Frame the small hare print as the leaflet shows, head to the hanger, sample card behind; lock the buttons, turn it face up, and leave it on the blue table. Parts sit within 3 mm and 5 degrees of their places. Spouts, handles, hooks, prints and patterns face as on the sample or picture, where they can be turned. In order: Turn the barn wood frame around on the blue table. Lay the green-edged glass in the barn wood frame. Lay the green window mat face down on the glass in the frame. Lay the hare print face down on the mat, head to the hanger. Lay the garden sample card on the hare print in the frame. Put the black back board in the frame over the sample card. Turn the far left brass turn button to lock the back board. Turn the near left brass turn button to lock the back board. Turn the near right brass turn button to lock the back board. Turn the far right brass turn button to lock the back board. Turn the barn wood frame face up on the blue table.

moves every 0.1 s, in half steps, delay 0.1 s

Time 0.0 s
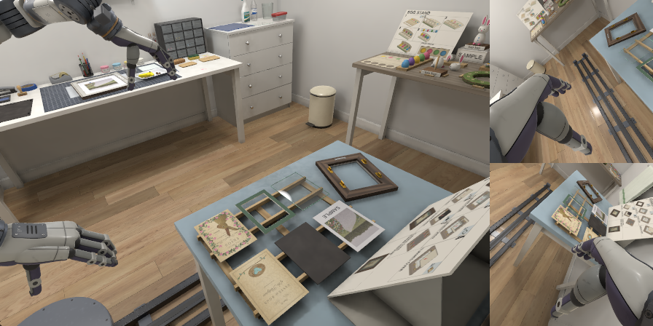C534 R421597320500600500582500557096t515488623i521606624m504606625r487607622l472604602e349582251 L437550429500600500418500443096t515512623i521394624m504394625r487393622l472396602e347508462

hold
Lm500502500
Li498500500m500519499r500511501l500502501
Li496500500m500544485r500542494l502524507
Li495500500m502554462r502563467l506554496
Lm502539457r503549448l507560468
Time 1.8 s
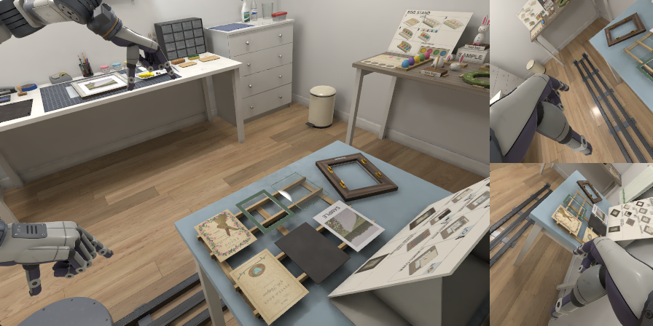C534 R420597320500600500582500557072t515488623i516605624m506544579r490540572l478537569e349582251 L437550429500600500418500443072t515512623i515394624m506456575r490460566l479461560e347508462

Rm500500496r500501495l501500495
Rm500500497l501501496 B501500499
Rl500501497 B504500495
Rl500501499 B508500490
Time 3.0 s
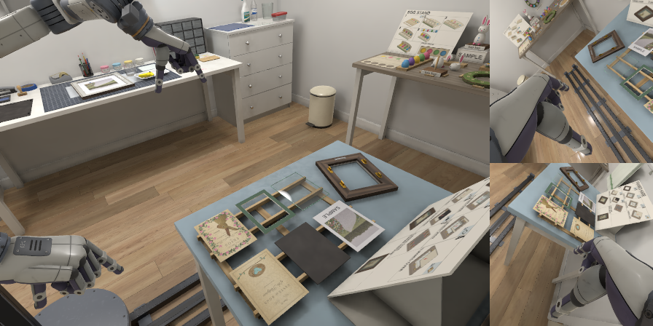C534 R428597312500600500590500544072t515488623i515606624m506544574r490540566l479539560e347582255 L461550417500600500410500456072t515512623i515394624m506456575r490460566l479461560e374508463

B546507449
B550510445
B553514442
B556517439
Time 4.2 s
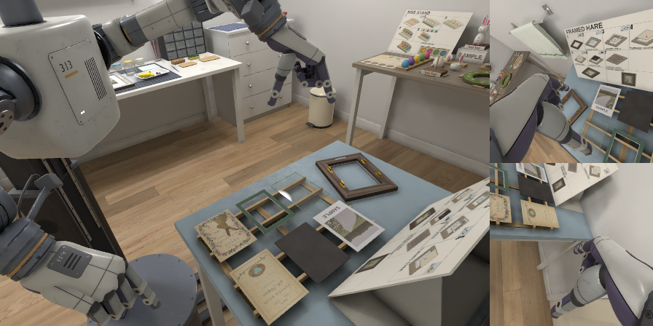C534 R447597305500600500600500491072t515488623i515606624m506544574r490540566l479539560e347582295 L530550378500600500400500510072t515512623i515394624m506456575r490460566l479461560e477508461

B558552426
B556555426
B551556428
B547558428
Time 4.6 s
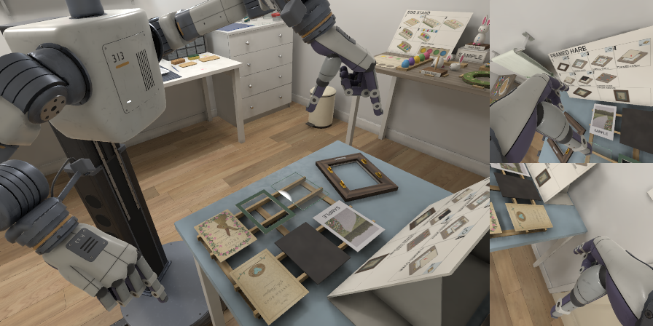C534 R449597311500600500595500470072t515488623i515606624m506544574r490540566l479539560e350582322 L546550365500600500405500530072t515512623i515394624m506456575r490460566l479461560e512508456

B542559429
B538559431
B534558433
B529555436
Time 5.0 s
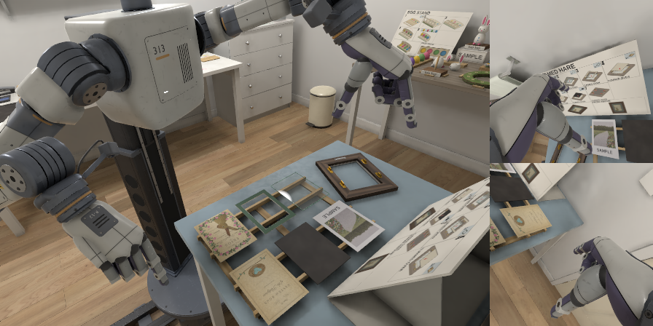C534 R449597322500600500587500451072t515488623i515606624m506544574r490540566l479539560e355582352 L554550354500600500413500549072t515512623i515394624m506456575r490460566l479461560e540508450

B525554438
B520551441
B517548444
B514544448
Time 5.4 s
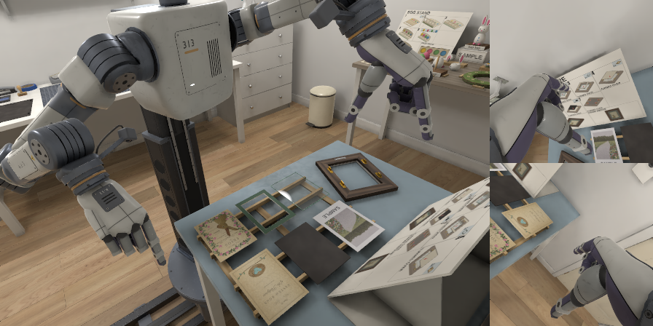C534 R446597334500600500577500437072t515488623i515606624m506544574r490540566l479539560e360582380 L556550347500600500423500564072t515512623i515394624m506456575r490460566l479461560e560508444

B510541452
B508537456
B506533460
B504529464
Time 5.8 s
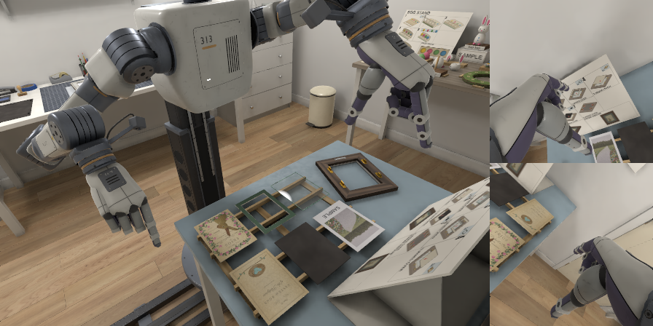C534 R443597345500600500568500427072t515488623i515606624m506544574r490540566l479539560e364582404 L553550344500600500432500574072t515512623i515394624m506456575r490460566l479461560e571508438

B503524469
B503520475
B501516479
B500513484
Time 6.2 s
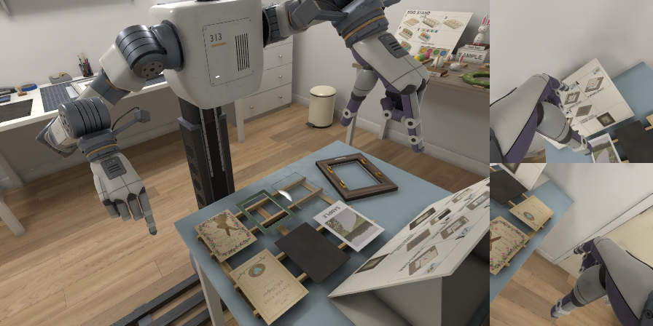C534 R440597353500600500562500421072t515488623i515606624m506544574r490540566l479539560e367582419 L550550342500600500439500579072t515512623i515394624m506456575r490460566l479461560e577508434

B500508489
B501504494
hold
hold
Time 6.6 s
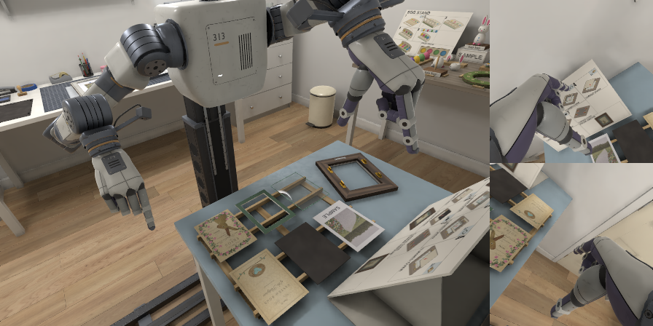C534 R439596355500600500559500419072t515488623i515606624m506544574r490540566l479539560e368582425 L549550342500600500441500581072t515512623i515394624m506456575r490460566l479461560e578508432

hold
hold
hold
hold
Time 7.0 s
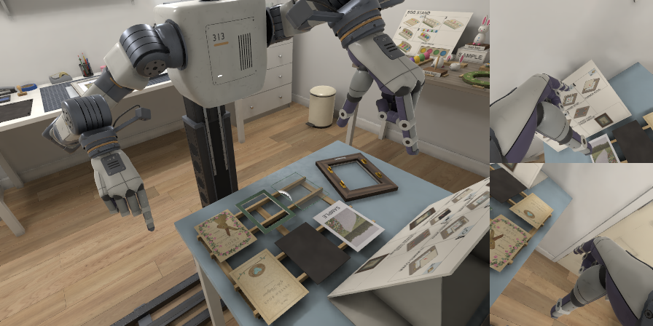C534 R439597355500600500559500419072t515488623i515606624m506544574r490540566l479539560e368582425 L548550341500600500441500581072t515512623i515394624m506456575r490460566l479461560e578508432

hold
hold
hold
hold
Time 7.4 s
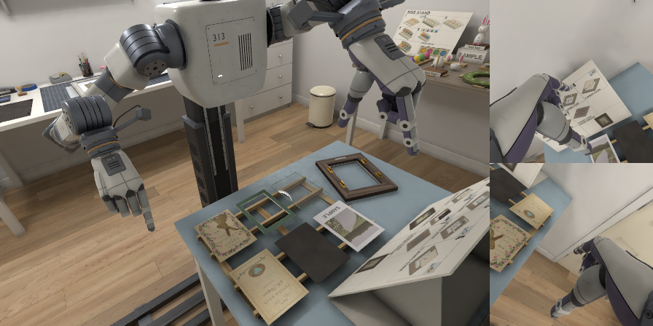C534 R439597355500600500559500419072t515488623i515606624m506544574r490540566l479539560e368582425 L548550341500600500441500581072t515512623i515394624m506456575r490460566l479461560e578508432

L497502501499500502500
L490506498499500509500
L479512495496500517500
L467516494493498527500e510516502
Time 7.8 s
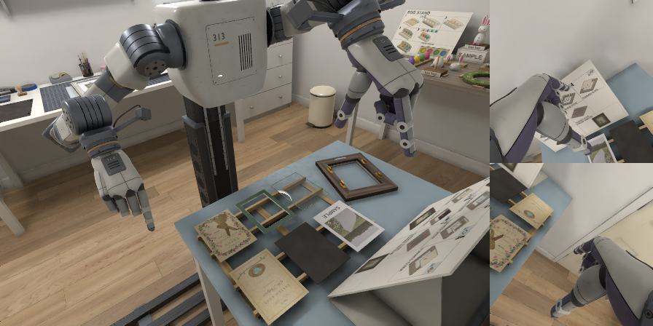C534 R439597355500600500559500419072t515488623i515606624m506544574r490540566l479539560e368582425 L547551341496600499441498581072t515512623i515394624m506456575r490460566l479461560e579509432

L455520495492498536500e514520505
L443518497491496548500e517524507
L432516497492494558500e520534509
L425508499491492566500e523542509
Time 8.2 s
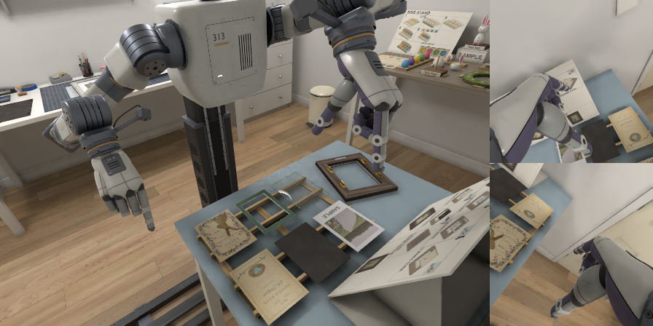C534 R439597355500600500559500419072t515488623i515606624m506544574r490540566l479539560e368582425 L536554340469595494441486580072t515512623i515394624m506456575r490460566l479461560e581513433

L420500500493488578500e525550510
L420484503494484586500e529554518
L422468507497482595500e530560520
L431450508503478604500e531564526
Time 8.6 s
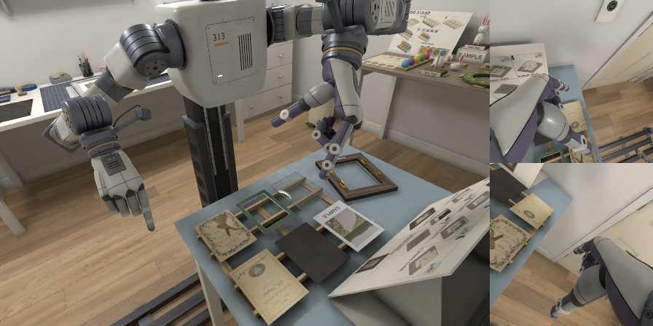C534 R439597355500600500559500419072t515488623i515606624m506544574r490540566l479539560e368582425 L518552340425564485450458576072t515512623i515394624m506456575r490460566l479461560e586522435

L449432511509474613500e528568527
L473418511513472618500e527570531
L502410511518472625500e527576538
L532404510524472634500e523578540
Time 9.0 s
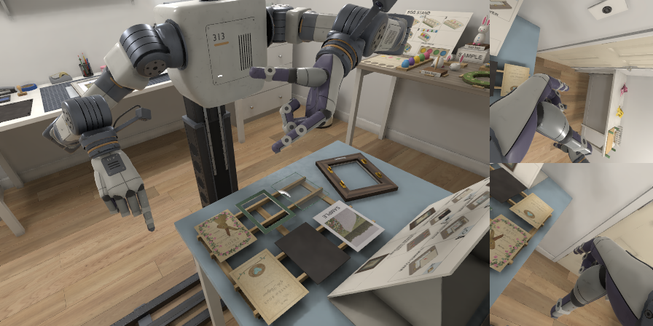C534 R439597355500600500559500419072t515488623i515606624m506544574r490540566l479539560e368582425 L508535342405494471485425564072t515512623i515394624m506456575r490460566l479461560e592535440

L566408509528472639500e521580546
L600422511531474641500e518582551
L632442513534476645500
L653470518535478646500
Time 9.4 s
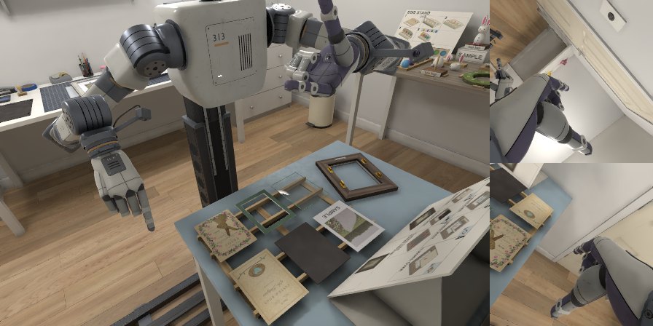C534 R439597355500600500559500419072t515488623i515606624m506544574r490540566l479539560e368582425 L525515343454430446550429550072t515512623i515394624m506456575r490460566l479461560e597550449

L671498524533480649500
L675530531530480647500e501578566
L672562539526478645500e500568570
L664588551522476644500e499560572
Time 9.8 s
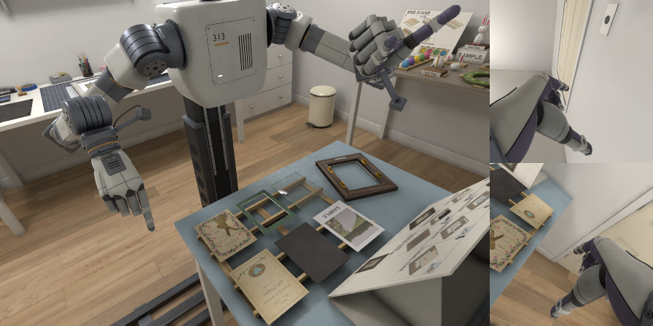C534 R439597355500600500559500419072t515488623i515606624m506544574r490540566l479539560e368582425 L563517347537442427587493550072t515512623i515394624m506456575r490460566l479461560e599565463

L650610565518474639500e495556574
L632628577514470634500e494550576
L609636585512466627500e492542575
L588644595511462622500e490536574
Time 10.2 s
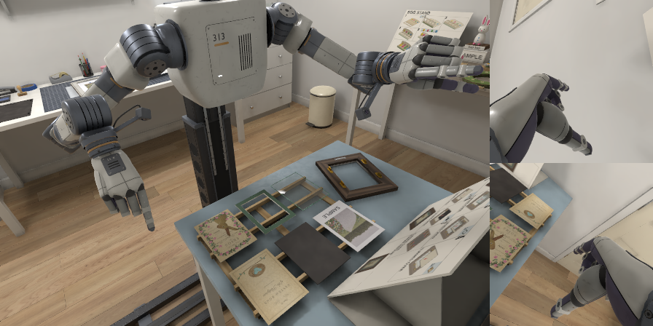C534 R439597355500600500559500419072t515488623i515606624m506544574r490540566l479539560e368582425 L594542360575512435549556566072t515512623i515394624m506456575r490460566l479461560e599575478

L563638602511458610500e490528571
L542632607511456600500e491522566
L525624612512452591500e491516562
L512614613512452581500e491512559
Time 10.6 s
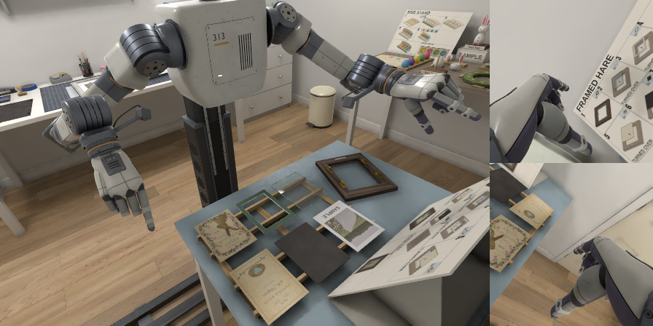C534 R439597355500600500559500419072t515488623i515606624m506544574r490540566l479539560e368582425 L605572382558569458480562576072t515512623i515394624m506456575r490460566l479461560e598581493

L500600612512452571500e490508556
L491586608514454561500e492504550
L485572602515454552500e493500541
L483560595515458545500e493498539
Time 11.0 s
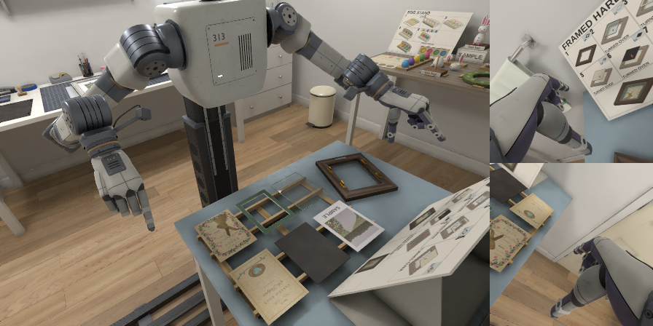C534 R439597355500600500559500419072t515488623i515606624m506544574r490540566l479539560e368582425 L604593405528594480432535565072t515512623i515394624m506456575r490460566l479461560e596583506

L481548587515462537500e493498534
L481538577514468529500e495498528
L483530566514472522500e496498524
L486522551512478518500e497498518
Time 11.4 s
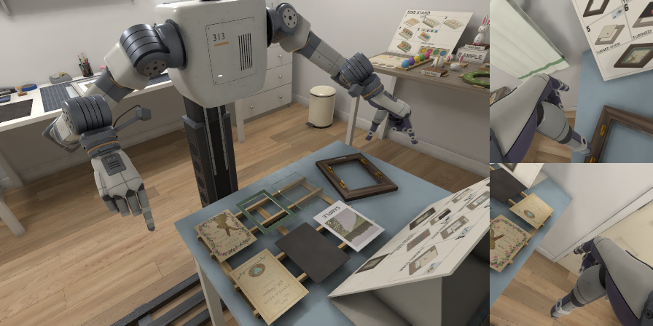C534 R439597355500600500559500419072t515488623i515606624m506544574r490540566l479539560e368582425 L600602423508599494412510547072t515512623i515394624m506456575r490460566l479461560e595583514

L488514538508484513500e496498512
L492510526507488507500e500498507
L497504515e501498503
L499500504502498501500
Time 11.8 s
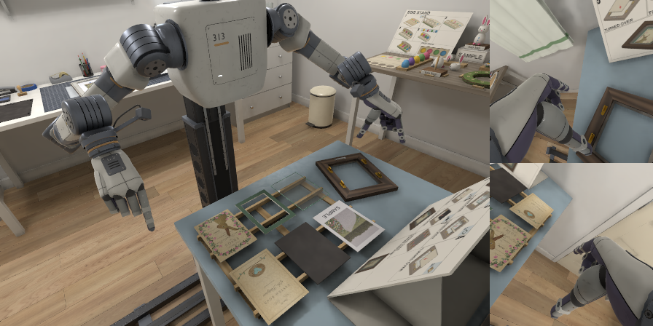C534 R439597355500600500559500419072t515488623i515606624m506544574r490540566l479539560e368582425 L597605430500600500407500537072t515512623i515394624m506456575r490460566l479461560e594582517

hold
hold
R509494504499484497500t500509502i500492502 L500526500t500491502i500509502
R520488506499468497500t500512501i500489501 L500552500t500488502i500511502
R532480510499460494500t500513501i500487501 L500568500t500487501i500514501
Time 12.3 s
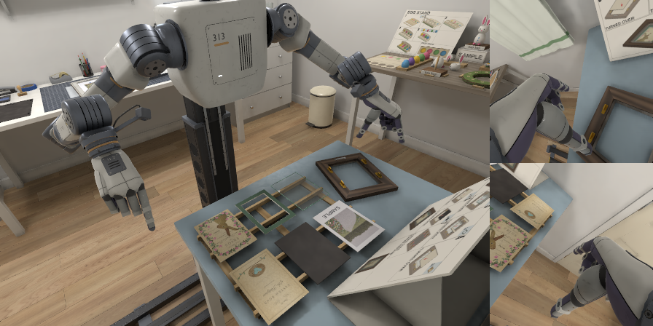C534 R440596355501600500562500422069t515490624i515603625m506544574r490540566l479539560e368581424 L597607430500600500407500537069t515510624i515397625m506456575r490460566l479461560e594583517

R538478512499460494500t500511500i500488500 L501566498t500490500i500510500
R541478514499462494500t500511500i500488500 L500566500t500497500i500503500m500500499
R543480515500462493500t500511500i500488500 L500562500t501481499i501519499m500500497r500500498l500500498
R545482516500460493500t500510500i500488500 L500538500t500497500i500504500m500501500r500500499l500500499
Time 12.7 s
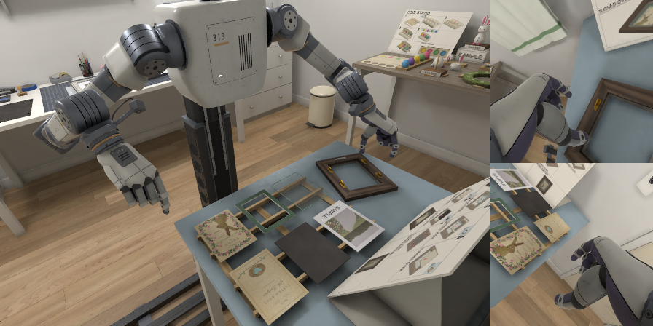C534 R447592358504600500581497442044t515506625i515586626m506544574r490540566l479539560e367579418 L597620430500600500407500537048t515496625i515411626m506456574r490460566l479461560e590586521

R545484516500460493500t500510500i500489500 L500514500t501479498i501521498m500500499r500500498l500500498
R545488516499460494500t500509500i500495500 Lt499507500i499491500m500500501r500500501l500500501
R546494515500462493500t500500499 Lm500500501
R547500516500462493500t501509498i501487497m500500499r500500499l500500499 Lt499512500
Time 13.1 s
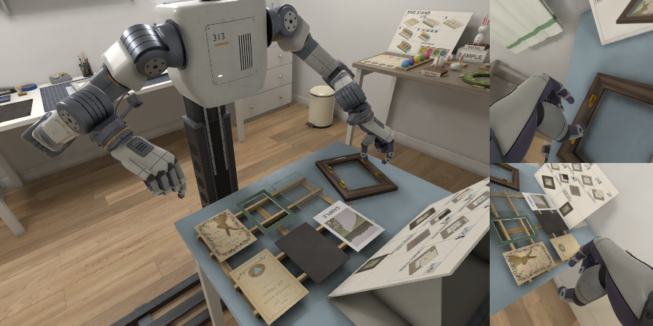C534 R457589361508600501594493467024t515519625i516573626m506544574r490540566l479539560e367575408 L597625430500600500407500537025t516482625i516426626m506456573r490460565l478461558e589587522

R547504516500462493500t500504500i500497500m501500500r500499500l501500500
R545510516497460493500t501514498i501488497m500500499r500500499l500500499
R543518515497460493500t499499501i499505501m500500501r500500501l500500501
R540526513500462493500
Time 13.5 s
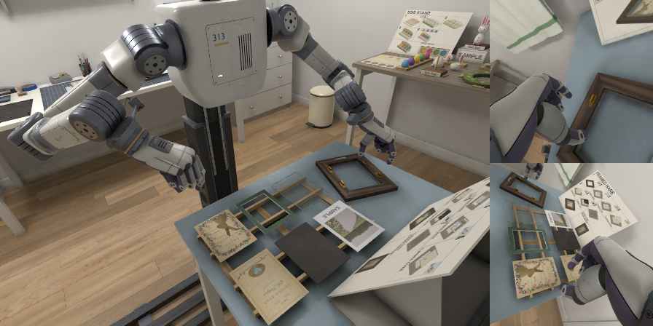C534 R466590364512599503599489494013t516526624i516565624m507544574r490540566l479539559e369571398 L597625430500600500407500537043t515493625i515413626m506457574r490460566l478461560e589587522

R535532512500462493500
R529536510500460493500
R528540509500460493500
R524544507500460493500r500500499l500500499
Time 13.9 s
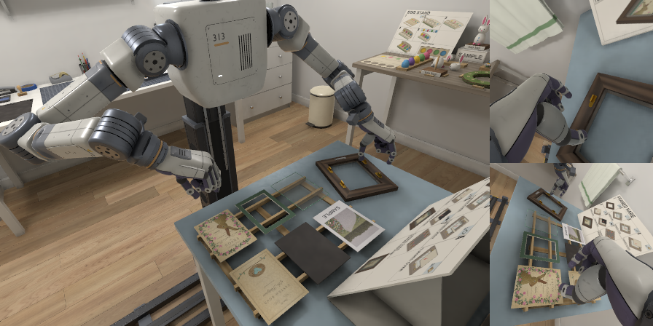C534 R474596367515599506596484522019t515523625i515570625m506544575r490540567l479539560e372567389 L597625430500600500407500537044t515493625i515413626m506457574r490460566l478461560e589587522

R520546506499462494500
R514538505499460494500
R508528503499464494500
R504514501499476494500
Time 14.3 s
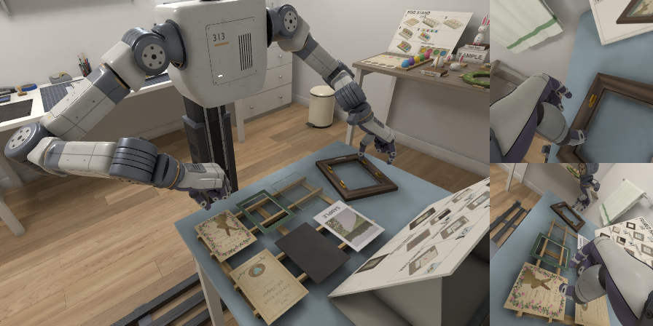C534 R478605368516598510586481548019t515523625i515570625m506544575r490540566l479539559e379572384 L597625430500600500407500537044t515493625i515413626m506457574r490460566l478461560e589587522

R502506501
hold
hold
hold
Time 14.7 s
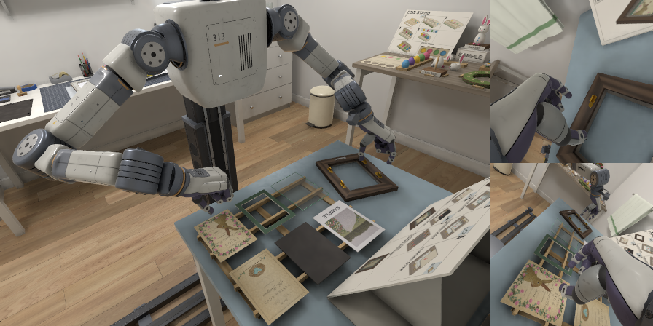C534 R479607369517598512580479557019t515523625i515570625m506544575r490540566l479539559e381575382 L597625430500600500407500537044t515493625i515413626m506457574r490460566l478461560e589587522

L501516498500504500500
L499532497500506500500
L501536498502512501500
L500530500500518500500
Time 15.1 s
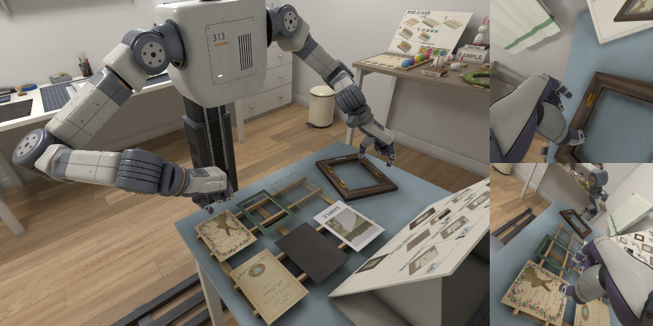C534 R479607368517598512580479557019t515523625i515570625m506544575r490540566l479539559e381575382 L597628430500600500408500539044t515493625i515413626m506457574r490460566l478461560e588587523

L500520500500526500500
L499514502500530500500e516468523
L500508500500532500500
L501504498500536500500
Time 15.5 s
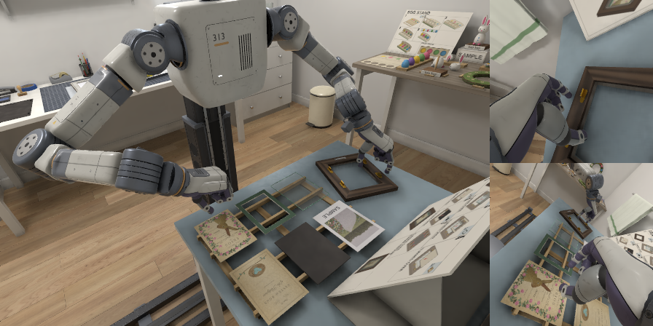C534 R479606369517598512580479557019t515523625i515570625m506544575r490540566l479539559e381575382 L597633430500600501416500554044t515493625i515413626m506457574r490460566l478461560e589584526

L504502491499540502500
L508500481499546502500
L510500468499554502500
L508500460500562500500
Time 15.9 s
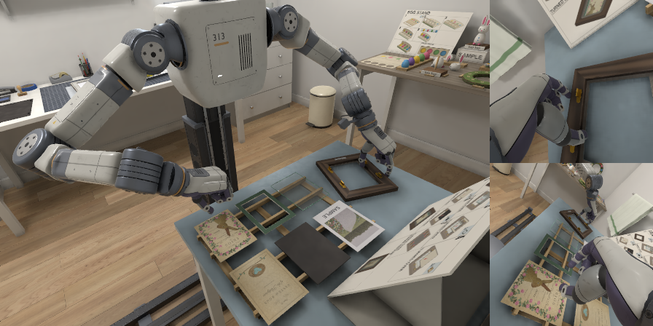C534 R479606369517598512580479556019t515523625i515570625m506544575r490540566l479539559e381575382 L598634428500600501434499575044t516494625i515413626m506457574r490460566l478461560e593577529

L506500453500572500500t499496500i501503500
L501500450498580499500t499491500i501508500m500500498r500500498l501500498
L493498447497586501500t499486500i502513500m500500497r500500497
L485500451499586502500t498489500i501511500m500500497l501500497
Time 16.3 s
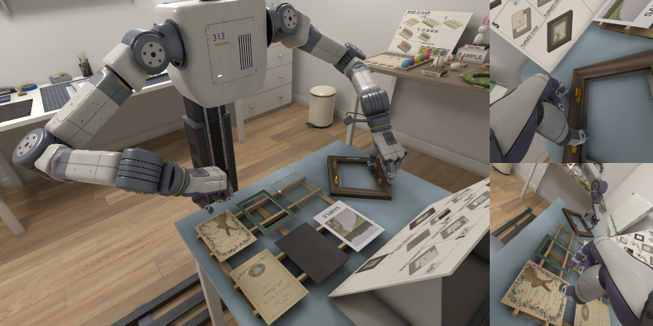C534 R479606369517598512580479557019t515523625i515570625m506544575r490540566l479539559e381575382 L599634419500600501477499597042t517493625i514414625m506457574r490460566l479461559e599572524

L479500454500588500500t498492499i501507500m500500497r500500497
L472500459500588500500t497495499i500505499m500500497r500500497l500500498
L462500467499588502500t497496499i501503499m500500497r500500497l500500498
L455500474499588502500t497498500i501502500m500500497r500499498l500499498
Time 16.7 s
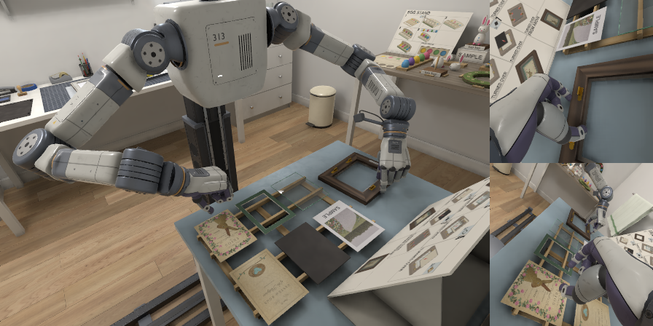C534 R479606369517598512580479557019t515523625i515570625m506544575r490540566l479539559e381575382 L595634410501600501536499593034t518487625i514419625m506457570r490460562l479461556e602572511

L451500483500588500500t498499500i501500500m500500499l500499499
L448498491500588500500t498500500m500500501r499499501l500500501
L448500501500586500500m500500503r499500502
L447500507499588502500t498501500i501500500r500500503l500501502
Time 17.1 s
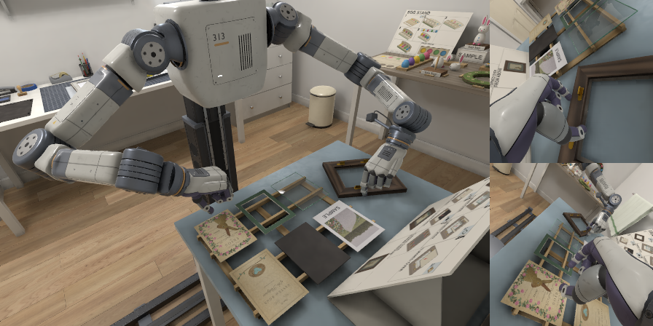C534 R479606369517598512580479557019t515523625i515570625m506544575r490540566l479539559e381575382 L585634406500600501583499556034t517486625i515419625m506457568r490459560l479460554e602575497

L450500516500586500500m500500502
L452500520500584500500m500500502l501500502
L461500522500574500500r500500501
L469502520500562500500
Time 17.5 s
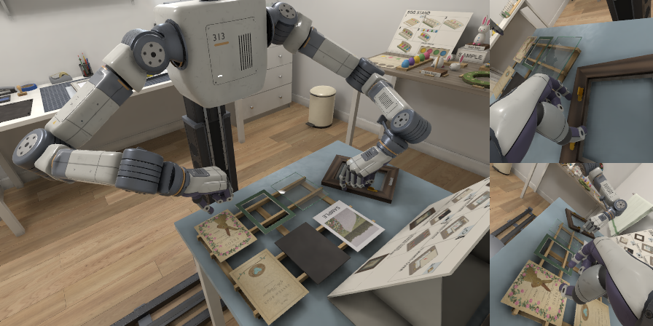C534 R479606368517598512580479557019t515523625i515570625m506544575r490540566l479539559e381575382 L575633409500600500600500499036t517488625i515418625m506457571r490459563l479461557e600577485

L481500516500544500500m500500501r500500501
L489500512502526501500
L495500507502502501500
L498496503500482500500e507494515
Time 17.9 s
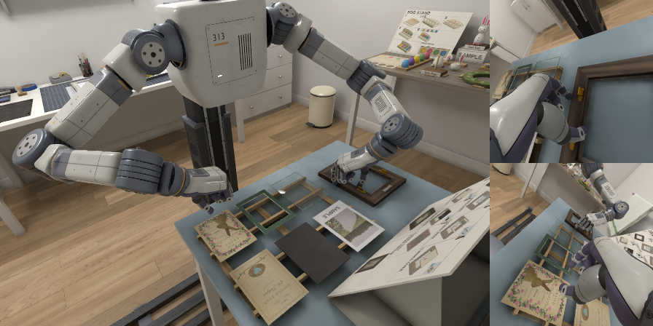C534 R479606368517598512580479557019t515523625i515570625m506544575r490540566l479539559e381575382 L570633412500600500594500466036t517488625i515418625m506457572r490459564l479460558e599577480

L499486502500472500500l500500501
L500472500500472500500t499505500i499496500
L500462500500478500500i499494500m500500502r500500502l500500502
L500458500500486500500t500505500
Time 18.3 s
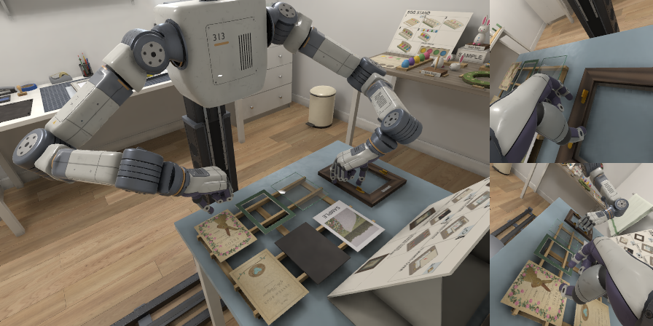C534 R479606369517598512580479556019t515523625i515570625m506544575r490540566l479539559e381575383 L570631413500600500598500481037t515489625i515418625m506457572r490459564l479460558e601575484

L500472500i500498500r500501501
L500488500500498500500
hold
hold
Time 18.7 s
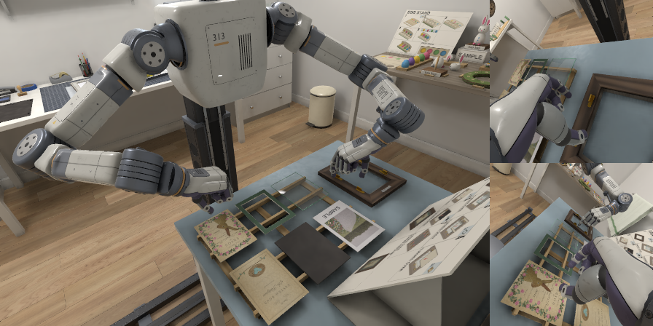C534 R479606369517598512580479556019t515523625i515570625m506544575r490540566l479539559e381575383 L570625413500600500599500487044t515494625i515413625m506457574r490460566l479461560e602574486

hold
L483476496503484492500t499489500i500513500
L464454489504470483500
L438444481505462479500t500490500i500512500
